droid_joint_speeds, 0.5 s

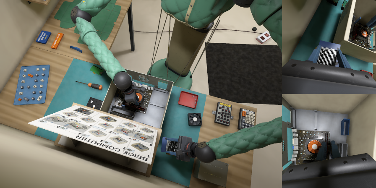R joints 53 30 -76 108 66 -72 -55, 653 68 146, -1 39 -92, 81 55 22, 17. L joints 72 67 -97 101 114 -37 -48, 753 359 177, 23 -62 -75, -89 -45 10, 52. Torso joints 914. Base. Camera 900 297 1138, -28 -23 -93, -60 80 -1

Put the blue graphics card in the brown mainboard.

[-0.06, 0.09, 0.13, 0.06, 0.35, 0.28, -0.53, 0.85, 0.36, -0.01, -0.26, 0.48, -0.54, 0.01, 1.98, 0.61, 0.002, 0.000, 0.000, 0.000]
